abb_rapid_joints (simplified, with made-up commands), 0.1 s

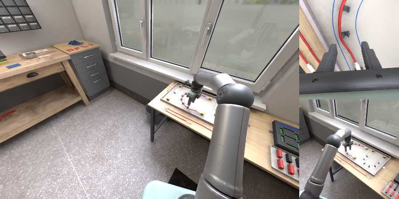R joints 10 48 17 70 -14 64 -44, 682 -7 73, 0 0 -100, 78 -62 0, 44. Torso joints 349. Base. Camera 13 169 657, 72 17 -67, 23 -97 0
MoveAbsJ [10.3,47.8,17.5,69.8,-14.4,64.3,-43.7], v10, fine, tool0;
g_MoveTo 43.5;
Set_torso [349.2];
Set_base [0.0,0.0,0.0];

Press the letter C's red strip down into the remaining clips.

MoveAbsJ [6.8,49.8,15.7,65.7,-12.7,65.9,-25.5], v200, fine, tool0;
Set_base [0.0,-0.1,0.0];
